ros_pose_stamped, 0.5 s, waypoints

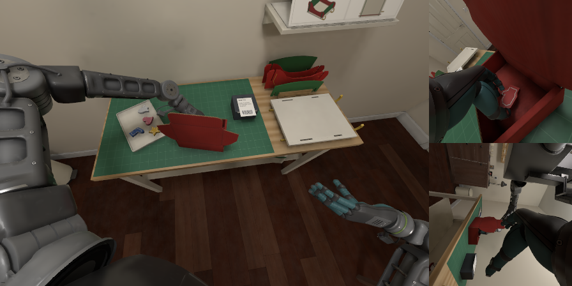R 441 -246 180, 58 72 -37, -66 69 31, 96, tips 15 -12 123, 21 106 124, 4 106 125, -13 107 122. L 508 278 41, 2 1 -100, -15 99 0, 40, tips 17 -14 124, 24 -73 126, 6 -64 124, -10 -43 56. Base. Camera 215 29 639, 39 20 -90, 46 -89 0
right_pose: {position: {x: 0.4408, y: -0.2458, z: 0.1804}, orientation: {x: -0.227, y: 0.797, z: 0.322, w: 0.458}}
right_gripper: {position: 0.0960}
right_thumb: {thumb_x: 0.0150, thumb_y: -0.0120, thumb_z: 0.1231}
right_index: {index_x: 0.0211, index_y: 0.1057, index_z: 0.1242}
right_middle: {middle_x: 0.0040, middle_y: 0.1064, middle_z: 0.1253}
right_ring: {ring_x: -0.0125, ring_y: 0.1067, ring_z: 0.1216}
left_pose: {position: {x: 0.5082, y: 0.2777, z: 0.0414}, orientation: {x: -0.076, y: 0.997, z: 0.002, w: 0.008}}
left_gripper: {position: 0.0397}
left_thumb: {thumb_x: 0.0167, thumb_y: -0.0142, thumb_z: 0.1244}
left_index: {index_x: 0.0242, index_y: -0.0732, index_z: 0.1256}
left_middle: {middle_x: 0.0062, middle_y: -0.0645, middle_z: 0.1236}
left_ring: {ring_x: -0.0104, ring_y: -0.0430, ring_z: 0.0560}
base: {forward: 0.0000, left: 0.0000, turn_left: 0.000}

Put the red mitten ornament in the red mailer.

right_pose: {position: {x: 0.4407, y: -0.2459, z: 0.1585}, orientation: {x: -0.227, y: 0.797, z: 0.322, w: 0.458}}
right_ring: {ring_x: -0.0126, ring_y: 0.1067, ring_z: 0.1216}
left_pose: {position: {x: 0.5082, y: 0.2776, z: 0.0199}, orientation: {x: -0.075, y: 0.997, z: 0.003, w: 0.007}}
left_gripper: {position: 0.0251}
left_thumb: {thumb_x: 0.0182, thumb_y: -0.0234, thumb_z: 0.1233}
left_index: {index_x: 0.0230, index_y: -0.0645, index_z: 0.1239}
left_middle: {middle_x: 0.0062, middle_y: -0.0643, middle_z: 0.1235}
left_ring: {ring_x: -0.0107, ring_y: -0.0422, ring_z: 0.0556}
